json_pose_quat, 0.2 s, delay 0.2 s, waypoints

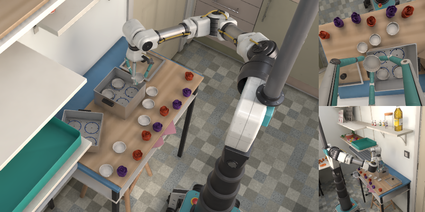R 521 -260 141, -8 -6 -100, 76 64 -10, 52, tips 0 -33 199, 27 16 199, -28 16 200. Base. Camera 53 949 1640, 17 -58 -79, -92 -38 8
{"arm": {"position": [0.521, -0.260, 0.141], "rotation": [0.022, -0.423, -0.905, 0.043], "gripper": 0.052, "thumb": [0.000, -0.033, 0.199], "index": [0.027, 0.016, 0.199], "middle": [-0.028, 0.016, 0.200]}, "base": [0.000, 0.000, 0.000]}

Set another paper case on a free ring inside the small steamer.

{"arm": {"position": [0.537, -0.231, 0.135], "rotation": [0.020, -0.449, -0.892, 0.041], "gripper": 0.049, "thumb": [0.000, -0.032, 0.200], "index": [0.026, 0.016, 0.199], "middle": [-0.027, 0.016, 0.200]}}
